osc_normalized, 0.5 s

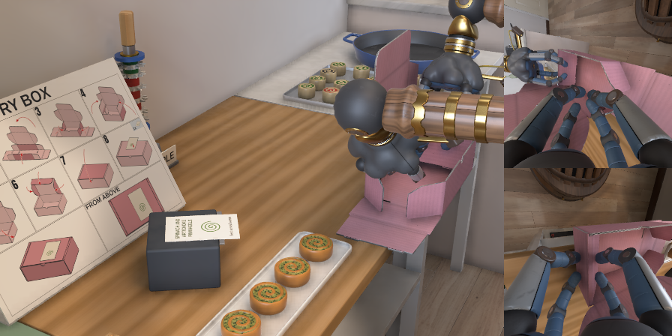R 504 -174 53, 0 41 -91, 71 64 29, 44, tips 0 -32 178, 31 1 177, 1 31 177, -31 -2 178. L 501 60 105, 0 -79 -62, -80 37 -47, 29, tips 0 12 180, 20 0 183, 0 -36 187, -9 -2 179. Base. Camera 158 1192 647, 45 -78 -43, -87 -50 -1

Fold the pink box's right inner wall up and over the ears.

[0.000, 0.000, 0.000, 0.000, 0.000, 0.000, 0.52, 0.000, -0.025, 0.009, 0.037, 0.000, 0.015, 0.001, 0.032, 0.011, -0.034, 0.004, 0.011, 0.015, -0.412, -0.091, 0.029, -0.162, -0.128, 0.92, 0.000, 0.000, 0.000, -0.040, 0.000, -0.014, 0.000, 0.099, -0.028, 0.000, 0.000, 0.000, 0.000, 0.000, 0.000]
